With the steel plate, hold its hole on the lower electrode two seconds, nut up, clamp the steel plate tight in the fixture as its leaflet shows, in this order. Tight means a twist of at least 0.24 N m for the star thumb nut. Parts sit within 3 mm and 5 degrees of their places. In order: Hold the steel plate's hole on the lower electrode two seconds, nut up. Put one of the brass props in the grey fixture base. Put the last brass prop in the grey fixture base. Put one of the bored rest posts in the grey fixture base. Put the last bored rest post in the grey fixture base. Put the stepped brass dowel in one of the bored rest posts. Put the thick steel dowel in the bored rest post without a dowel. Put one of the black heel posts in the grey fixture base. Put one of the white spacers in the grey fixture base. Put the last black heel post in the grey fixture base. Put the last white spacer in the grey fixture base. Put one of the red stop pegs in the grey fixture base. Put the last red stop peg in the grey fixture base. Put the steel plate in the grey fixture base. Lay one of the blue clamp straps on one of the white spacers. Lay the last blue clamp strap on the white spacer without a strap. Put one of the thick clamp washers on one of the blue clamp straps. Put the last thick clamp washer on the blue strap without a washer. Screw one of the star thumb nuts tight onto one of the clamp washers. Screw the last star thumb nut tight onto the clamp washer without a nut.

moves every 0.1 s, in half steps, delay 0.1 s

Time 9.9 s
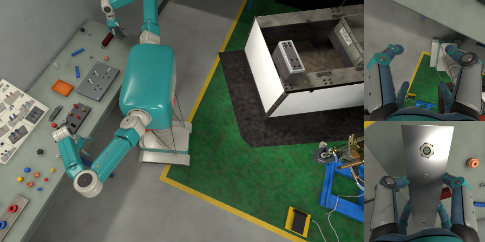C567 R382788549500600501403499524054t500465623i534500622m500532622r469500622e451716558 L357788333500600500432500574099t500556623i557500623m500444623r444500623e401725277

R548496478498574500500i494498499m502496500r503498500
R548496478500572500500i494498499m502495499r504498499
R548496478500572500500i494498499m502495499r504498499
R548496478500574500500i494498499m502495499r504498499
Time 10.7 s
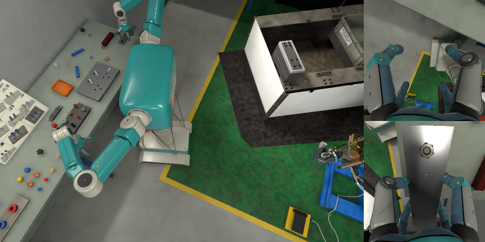C567 R402789539500600500477500597054t500465623i534500622m500532622r468500622e466703550 L357788333500600500432500574099t500556623i557500623m500444623r444500623e401725277

R520496492500530498500i494498499m502496499r504498499
R507496497500510500500i494498499m502496499r504498499
Ri494498499m502496500r503498500 L500496500
Ri494498499m502497500r503498500
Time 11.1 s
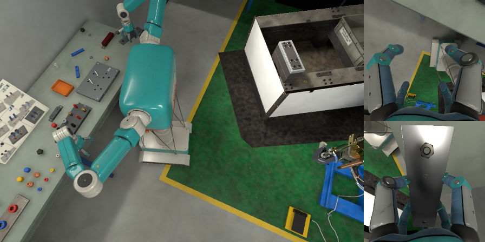C567 R404789538500600500491500600054t500465623i534500622m500532622r468500622e467701549 L357788333500600500432500574099t500556623i557500623m500444623r444500623e401725277

Ri494497499m502497500r503497500
Ri494497499m502496499r504497499 B497500496
Ri494497499m502496499r504497499 B491500490
Ri494497499m502496499r503497499 B484500481
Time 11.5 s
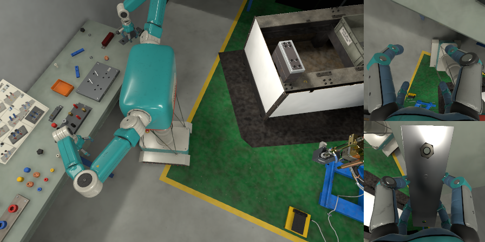C567 R407789538500600500492500600054t500465623i534500622m500533622r468500622e471701548 L357788334500600500433500574099t500556623i557500623m500444623r444500623e402725277

Ri494497499m502496499r503497499 B477500473
R506496499i494497499m502496499r503497499 B471500466
R504496501i494497499m502497500r503497500 L502498500 B466499457
Ri494497499m502497500r503497500 L500498502 B460499449
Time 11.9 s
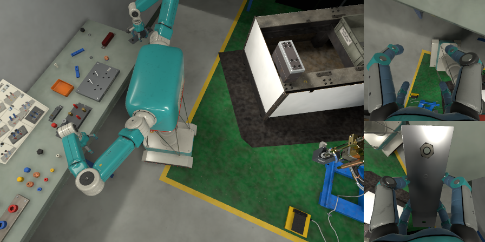C567 R433789539500600500501500600054t500465623i534500622m500533622r468500622e493701544 L365788340500600500440500580099t500556623i557500623m500444623r444500623e403725279

Ri494497499m502497500r503497500 B454499439
Ri494497499m502496499r503497499 B449499431
R504496499i494497499m502496499r503497499 B444499422
Ri494497499m502496499r503497499 L502496500 B441500414
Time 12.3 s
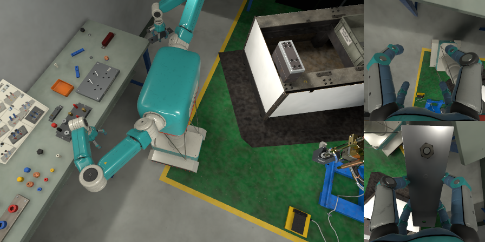C567 R476789536500600500516500599054t500465623i534500622m500533622r468500622e533701532 L378788349500600500453500588099t500556623i557500623m500444623r444500623e406725283

Ri494497499m502497499r503497499 L500498502500502500500 B437500406
Ri494497499m502497500r503497500 B434500403
Ri494497499m502497500r503497500 B431500397
R502496499i494497499m502497500r502497500 B429500395
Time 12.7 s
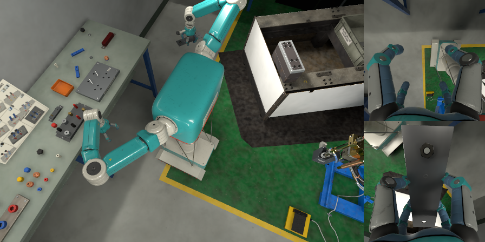C567 R524789525500600500534500594055t500465623i534500622m500533623r468500622e585701507 L392788360500600500471500596099t500556623i557500623m500444623r444500623e408725290

Ri494497499m502496499r503497499 B429500394
R500496500500502500500i494497499m502496499r503497499 B428501391
Ri494497499m503496499r503497499 B429500393
Ri494497499m503497500r502497500 B430500393
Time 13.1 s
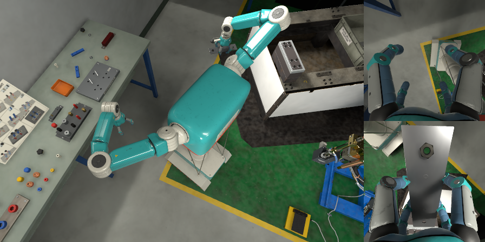C567 R584789495500600500558500582054t500465623i534500622m500533622r468500622e633700468 L415788370500600500496500600099t500556623i557500623m500444623r444500623e412725297

Ri494497499m503497500r502497500 B431501391
Ri494497499m503497500r502497500 B434500394
Ri494497499m503496499r503497499 B437501396
Ri494497499m503496499r503497499 B441501400
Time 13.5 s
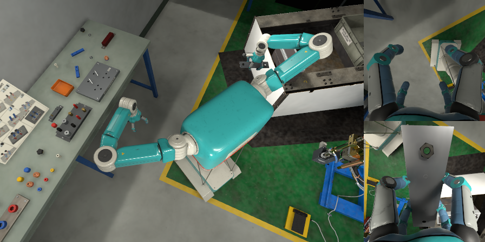C567 R624788464500600500572500569055t500465623i534500622m500533623r468500622e671700421 L434788374500600500516500599099t500556623i557500623m500444623r444500623e417725304

Ri494497499m503496499r503497499 B443502405
Ri494497499m503497499r502497500 B447501412
Ri494497499m503497499r502497500 B452500418
R497498503i494497499m503497499r502497500 B457500423
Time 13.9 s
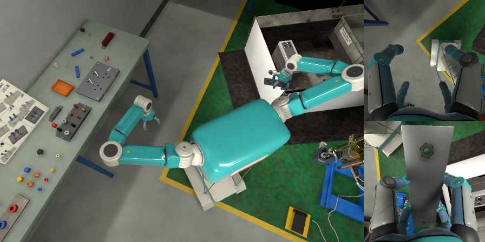C567 R658788425500600500585500553054t500465623i534500622m500533622r468500622e693700378 L453788375500600500536500593099t500556623i557500623m500444623r444500623e422725310

Ri494497499m503497500r503497500 B463500430
Ri494497499m503497500r503497500 L496498499 B468500438
Ri494497499m503497500r503497499 B474499446
Ri494497499m503496499r503497499 L500498500 B480499454
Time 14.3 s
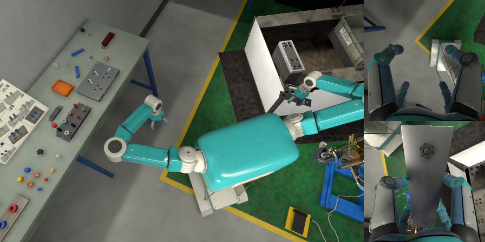C567 R672788403500600500590500543054t500465623i534500622m500533623r468500622e703701350 L463788375500600500546500589099t500556623i557500623m500444623r444500623e425725314

R497498503500498500500i494497499m503496499r503497499 B486499464
Ri494497499m503496499r502497500 L498498500 B492498476
Ri494497499m503497500r502497500 L498498500500498500500
R500496502i494497499m503497500r502497500 L498498500
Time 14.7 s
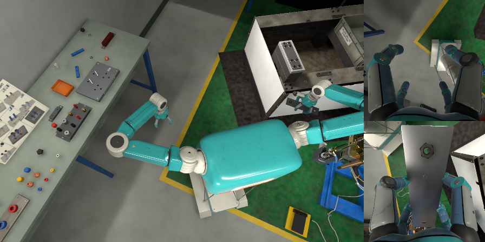C567 R676789396500600500592500539054t500465623i534500622m500533622r468500622e705701339 L466788378500600500550500587099t500556623i557500623m500444623r444500623e426725319

Ri494497499m503497500r503497499
Ri494497499m503496499r503497499
Ri494497499m503496499r503497499
Ri494497499m503496499r502497500
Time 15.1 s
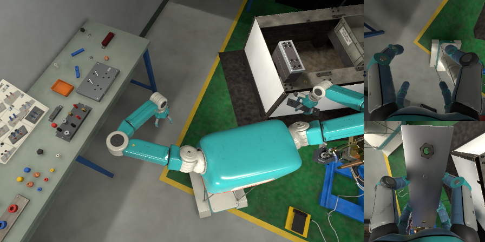C567 R677789395500600500592500539054t500465623i534500622m500533622r468500622e706701338 L466788378500600500550500587099t500556623i557500623m500444623r444500623e426725319

Ri494497499m503497500r502497500
Ri494497499m503497500r502497500
Ri494497499m503497500r503497500
R502498499i494497499m503496499r503497499 B500500500
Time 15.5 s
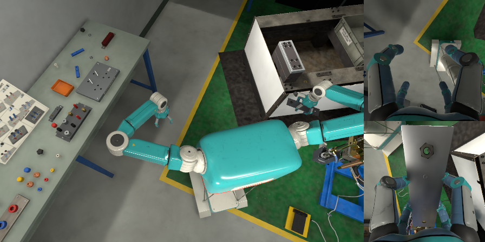C567 R677789395500600500592500539054t500465623i534500622m500533623r468500622e706701338 L466788379500600500550500587099t500556623i557500623m500444623r444500623e426725319

R518504494i494497499m503496499r503497499 L500498500
R540512487i494497499m503496499r503497499
R566522474i494497499m503497499r502497500
R585528469i494497499m503497499r502497500
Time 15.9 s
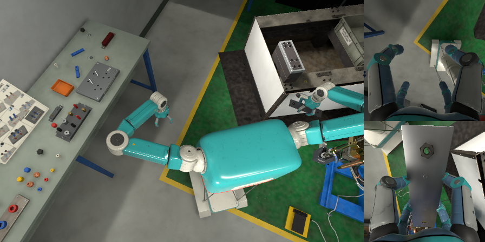C567 R685792392500600500592500539054t500465623i534500622m500532622r468500622e704699335 L466788379500600500550500587099t500556623i557500623m500444623r444500623e426725320

R594532469500498498500i494497499m503497500r502497500
R598536469i494497499m503497500r503497500
R600536468i494497499m503497500r503497500
R600534468i494497499m503496499r503497499
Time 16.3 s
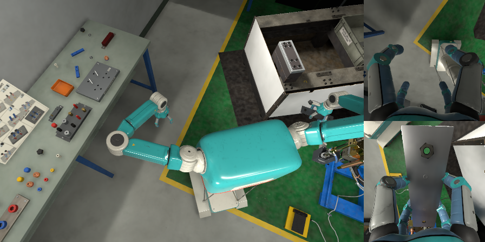C567 R706801385500600500592500540054t500465623i534500622m500533623r468500623e704698332 L466788379500600500550500587099t500556623i557500623m500444623r444500623e426725320

R598534467498498500500i494497499m503496499r503497499
R598534467499498498500i494497499m503496499r503497499
R596534469500498498500i494497499m503497500r502497500
R592532468i494497499m503497500r502497500
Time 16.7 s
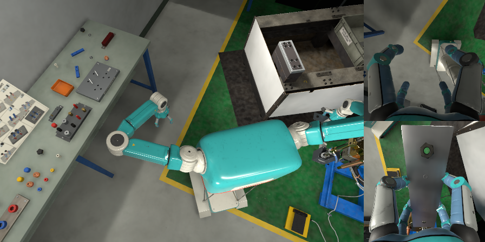C567 R731810377501600500591500541054t500465623i534500622m500533623r468500622e706702334 L466788379500600500550500587099t500556623i557500623m500444623r444500623e426725320

R576526473i494497499m503497500r502497500
R558518481499498498500i494497499m503496499r503497499
R533508489i494497499m503496499r503497499
R511500496i494497499m503496499r503497499
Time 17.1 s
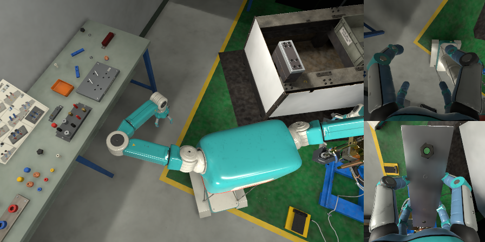C567 R741814374501600499591499542054t500465623i534500622m500533623r468500622e709707337 L467788379500600500550500587099t500556623i557500623m500444623r444500623e426725320

Ri494497499m503497499r502497500
Ri494497499m503497499r502497500
Ri494497499m503497500r502497500
Ri494497499m503497500r503497500
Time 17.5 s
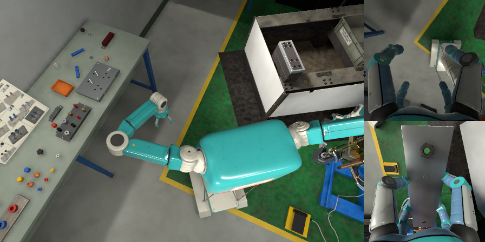C567 R741814374502600499591499542054t500465623i534500622m500532622r468500622e709707337 L467788379500600500550500587099t500556623i557500623m500444623r444500623e426725320

Ri494497499m503497500r503497499
R500498500i494497499m503496499r503497499
Ri494497499m503496499r503497499
Ri494497499m503496499r502497500
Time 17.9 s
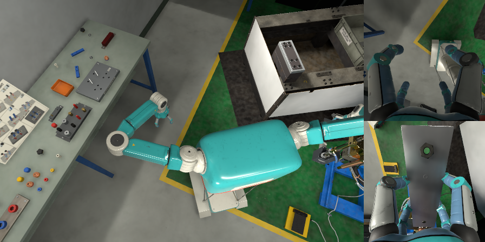C567 R741815374502600499591499542054t500465623i534500622m500532622r469500622e709707337 L467788379500600500550500587099t500556623i557500623m500444623r444500623e426725320

Ri494497499m503497499r502497500
Ri494497499m503497500r502497500
R505496497i494497499m503497500r503497500
R517498490i494497499m503497500r503497499
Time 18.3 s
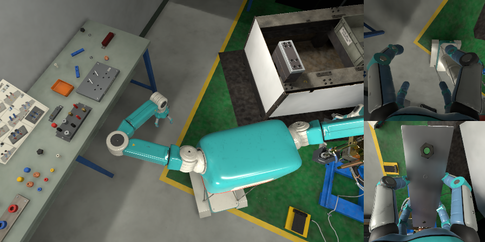C567 R742814374502600499591499541054t500465623i534500622m500533623r468500622e709707337 L466788379500600500550500587099t500556623i557500623m500444623r444500623e426725320

R528498484502500500500i494497499m503496499r503497499
R533498483i494497499m503496499r503497499
R535498483i494497499m503496499r502497500
R535498483i494497499m503497499r502497500
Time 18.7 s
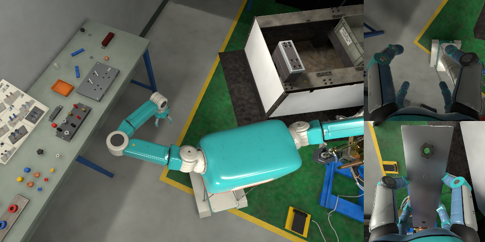C567 R749815370501600500591499541054t500465623i534500622m500532622r468500622e710709338 L467788379500600500550500587099t500556623i557500623m500444623r444500623e426725320

R535498483i494497499m503497500r502497500
R535498483i494497499m503497500r503497500
R535498483i494497499m503497500r503497499
R535496483i494497499m503496499r503497499
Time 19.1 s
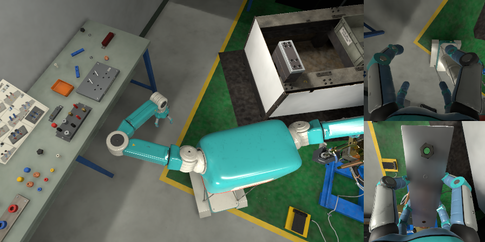C567 R757815366501600500591499541054t500465623i534500622m500533623r468500622e711712339 L467788379500600500550500587099t500556623i557500623m500444623r444500623e426725320

R532498485i494497499m503496499r503497499
R528502486i494497499m503496499r502497500
R523504491i494497499m503497499r502497500
R512506494i494497499m503497500r502497500
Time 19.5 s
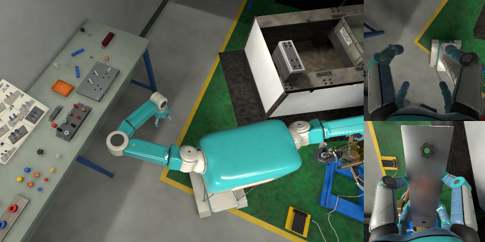C567 R762817364501600500591499541054t500465623i534500622m500532622r468500622e712715342 L467788379500600500550500587099t500556623i557500623m500444623r444500623e426725320

R503506497500500498500i494497499m503497500r503497500
R500504500i494497499m503497500r503497499
Ri494497499m503497499r502497499
Ri494497499m503497499r502497499
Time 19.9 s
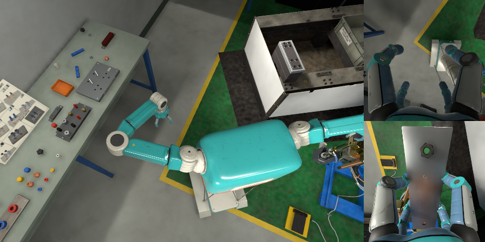C567 R763818364502600500591498541053t500465623i534500622m500532622r469500622e712716343 L466788379500600500550500587099t500556623i557500623m500444623r444500623e426725320

Ri494497499m503498499r501497500
Ri494497499m503498500r502497500
R496496499i494497499m503498500r502497500
R496496499501500502500i494497499m503498500r502497500
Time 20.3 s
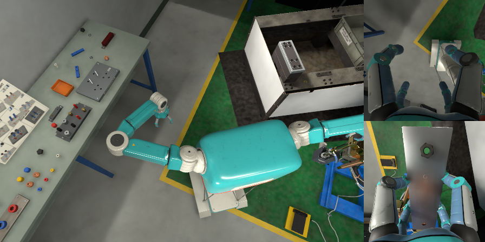C567 R762818364502600500591498541053t500465623i534500622m500532622r469500622e712716343 L466788379500600500550500587099t500556623i557500623m500444623r444500623e426725320

R498496500i494497499m503498500r502497500
Ri494497499m503498500r501497500
Ri494497499m503498500r502497500
Ri494497499m503497500r502497500
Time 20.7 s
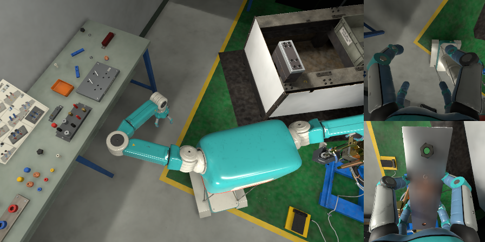C567 R762818364501600500591499541054t500465623i534500622m500532622r469500622e712716343 L466788379500600500550500587099t500556623i557500623m500444623r444500623e426725320

Ri494497499m503497500r502497500
R502496499i494497499m503497499r502497499
R504496499i494497499m503498499r502497499
Ri494497499m503498499r502497499
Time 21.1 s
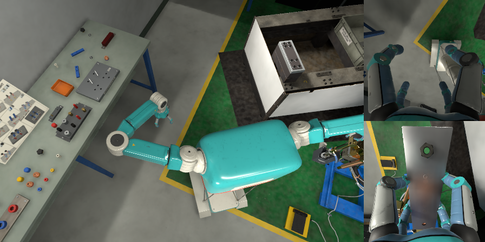C567 R763818364501600501591499541053t500465623i534500622m500532622r469500622e712716343 L466788379500600500550500587099t500556623i557500623m500444623r444500623e426725320

Ri494497499m503498500r501497500
R500496498i494497499m503498500r501497500
Ri494497499m503498500r501497500
Ri494497499m503498500r501497500
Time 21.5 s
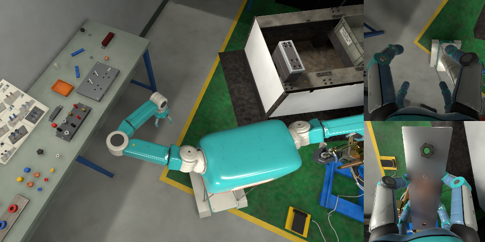C567 R763818364501600501591499541053t500465623i534500622m500532622r469500622e712716343 L466788379500600500550500587099t500556623i557500623m500444623r444500623e426725320

Ri494497499m503498500r501497500
Ri494497499m503498500r501497500
Ri494497499m503497499r502497500
Ri494497499m503497499r502497500
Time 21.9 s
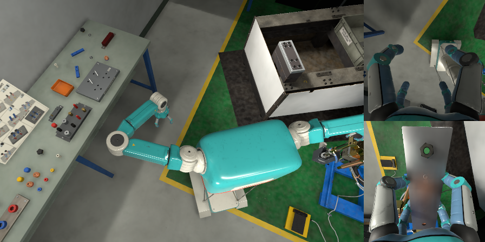C567 R763818364501600501591499541053t500465623i534500622m500532622r469500622e712716343 L466788379500600500550500587099t500556623i557500623m500444623r444500623e426725320

Ri494497499m503497499r502497500
Ri494497499m503498500r502497500
Ri494497499m503498500r502497500
Ri494497499m503498500r502497500
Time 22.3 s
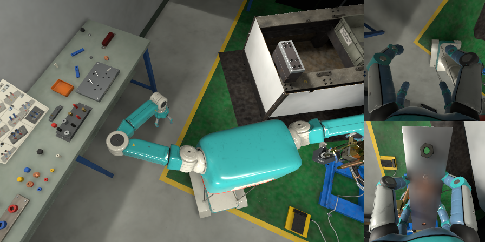C567 R763818364501600501591499541053t500465623i534500622m500532622r469500622e712716343 L466788379500600500550500587099t500556623i557500623m500444623r444500623e426725320

Ri494497499m503498500r502497500
Ri494497499m503498500r502497500
Ri494497499m503498500r502497500
Ri494497499m503498499r502497499
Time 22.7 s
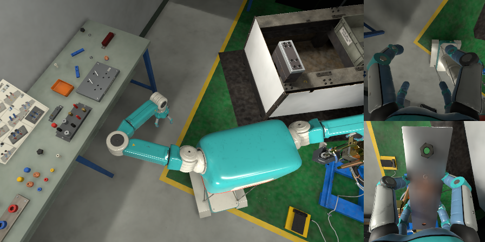C567 R763818364501600501591499541054t500465623i534500622m500532622r469500623e712716343 L466788379500600500550500587099t500556623i557500623m500444623r444500623e426725320

Ri494497499m503497499r502497499
Ri494497499m503498499r502497499
Ri494497499m503498500r501497500
Ri494497499m503498500r501497500
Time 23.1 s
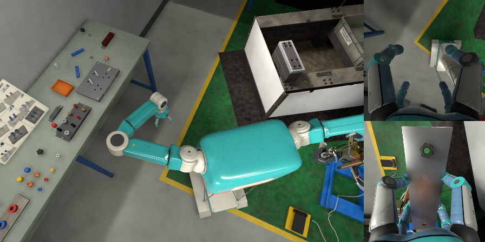C567 R763818364501600501591499541053t500465623i534500622m500532622r469500622e712716343 L466788379500600500550500587099t500556623i557500623m500444623r444500623e426725320

Ri494497499m503498500r501497500
Ri494497499m503498500r502497500
Ri494497499m503498500r502497500
Ri494497499m503498500r502497500
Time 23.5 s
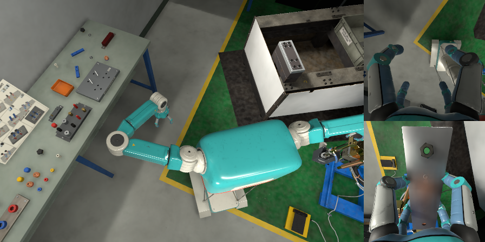C567 R763818364501600501591499541054t500465623i534500622m500532622r469500622e712716343 L466788379500600500550500587099t500556623i557500623m500444623r444500623e426725320

Ri494497499m503498500r502497500
Ri494497499m503498500r502497500
R496498501i494497499m503498499r502497499
Ri494497499m503497499r502497499
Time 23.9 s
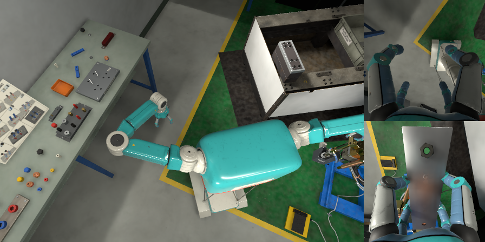C567 R762818364501600501591499541053t500465623i534500622m500532622r469500622e712716343 L466788379500600500550500587099t500556623i557500623m500444623r444500623e426725320

R496496499i494497499m503498499r502497499
Ri494497499m503498500r501497500
Ri494497499m503498500r501497500
Ri494497499m503498500r501497500
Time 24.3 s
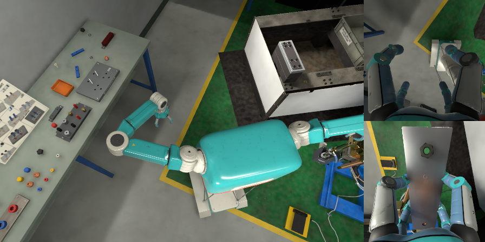C567 R762818364501600501591499542053t500465623i534500622m500532622r469500622e712716343 L466788379500600500550500587099t500556623i557500623m500444623r444500623e426725320

Ri494497499m503498500r501497500
Ri494497499m503498500r501497500
R502498499i494497499m503498500r501497500
Ri494497499m503498500r502497500
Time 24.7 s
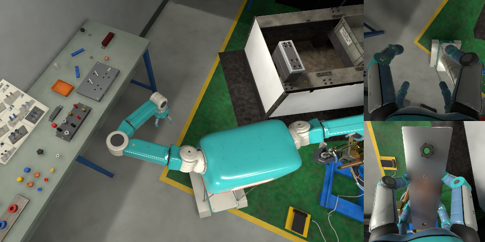C567 R762818364501600501591499542054t500465623i534500622m500532622r469500622e712716343 L466788379500600500550500587099t500556623i557500623m500444623r444500623e426725320

Ri494497499m503498500r502497500
Ri494497499m503498500r502497500
Ri494497499m503498500r502497500
Ri494497499m503497500r502497500
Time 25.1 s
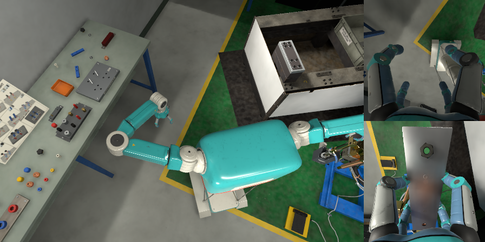C567 R762818364501600501591499541054t500465623i534500622m500532623r469500622e712716343 L466788379500600500550500587099t500556623i557500623m500444623r444500623e426725320

Ri494497499m503497499r502497499
Ri494497499m503498499r502497499
Ri494497499m503498499r501497499
Ri494497499m503498500r501497500
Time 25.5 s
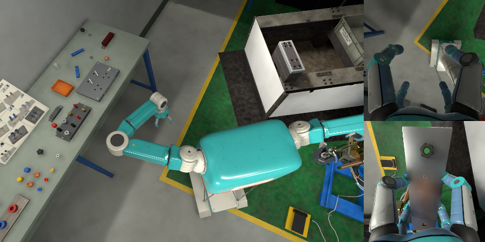C567 R762818364501600501591499541053t500465623i534500622m500532622r469500622e712716343 L466788379500600500550500587099t500556623i557500623m500444623r444500623e426725320

Ri494497499m503498500r501497500
Ri494497499m503498500r501497500
Ri494497499m503498500r502497500
Ri494497499m503498500r502497500
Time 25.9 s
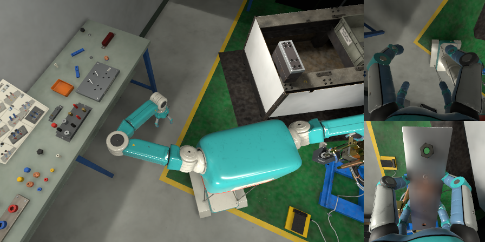C567 R762818364501600501591499542053t500465623i534500622m500532622r469500622e712716343 L466788379500600500550500587099t500556623i557500623m500444623r444500623e426725320

Ri494497499m503498500r502497500
Ri494497499m503498500r501497500
Ri494497499m503498500r501497500
Ri494497499m503498499r501497500
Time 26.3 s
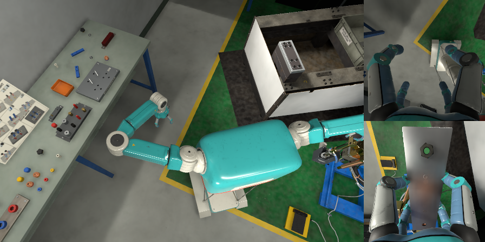C567 R762818364501600501591499541053t500465623i534500622m500532623r469500622e712716343 L466788379500600500550500587099t500556623i557500623m500444623r444500623e426725320

Ri494497499m503498499r501497500
Ri494497499m503498500r502497500
Ri494497499m503498500r502497500
Ri494497499m503498500r502497500
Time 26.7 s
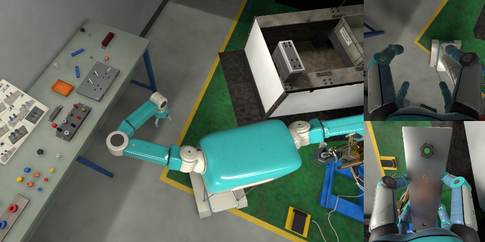C567 R762818364501600501591499541053t500465623i534500622m500532622r469500622e712716343 L466788379500600500550500587099t500556623i557500623m500444623r444500623e426725320

Ri494497499m503498499r502497499
Ri494497499m503498499r502497499
Ri494497499m503498500r501497500
Ri494497499m503498500r501497500
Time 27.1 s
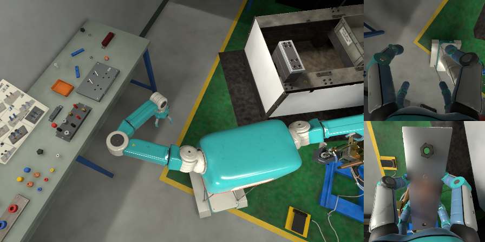C567 R762818364501600501591499541053t500465623i534500622m500532622r469500622e712716343 L466788379500600500550500587099t500556623i557500623m500444623r444500623e426725320

Ri494497499m503498500r501497500
R498496500i494497499m503498500r502497500 Lt500495500i497500500m500502500r502500500
R492488500i494497499m503498500r502497500 L512492501500496500500t500487500i488500500m500510500r510500500
R485480505i494497499m503498500r502497500 L530490505500488500500t500487500i487500500m500511500r511500500
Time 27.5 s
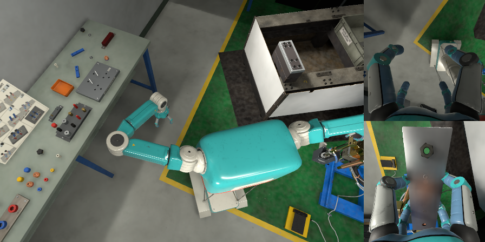C567 R761817364501600501591499542054t500465623i534500622m500532622r469500622e712715342 L467788379500600500548500587091t500551623i553500623m500446623r446500623e426725320

R464484514i494497499m503497499r502497499 L545500509500482500500i487500500m500511500r511500500
R441492523i494497499m503497499r502497499 L555518509500478500500i488500500m500511500r511500500
R418494532500492500500i494497499m503497499r502497499e489474475 L542534506500478500500t500498500i488500500m500512500r512500500
R402492541500480500500i494497499m503498500r501497500 L520540503500480500500t500496500i488500500m500512500r512500500
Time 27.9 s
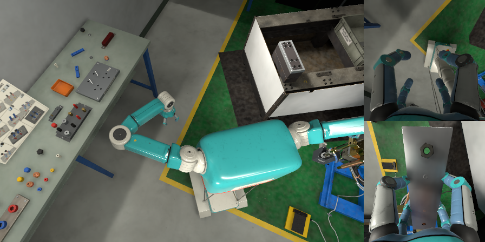C567 R746816370501600501589499546053t500465623i534500622m500531622r469500622e710710337 L478793381500600500533500594067t500542623i536500623m500462624r462500624e428729329

R392486551500466500500i494497499m503498500r501497500 L506526499500488500500t500489500i488500500m500512499r512500499
R388482558500454502500i494497499m503498500r501497500 L500508500t500488500i488500500m500513499r513500499
R389478562500448502500i494497499m503498500r501497500 Lt500488500i495500500m500506500r506500500
R388474564500446502500i494497499m503498500r501497500 Lt500489500i495500500m500505500r505500500
